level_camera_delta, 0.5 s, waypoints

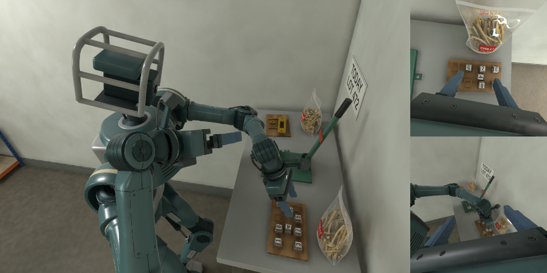R -12 338 443, 63 42 65, 77 -36 -52, 110. L 202 654 495, 38 91 -18, -42 0 -91, 68. Base. Camera 1671, -6 60 80, 100 10 0

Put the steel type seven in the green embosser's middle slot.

R500500500500500500500 L521564468500482500454 B500500500
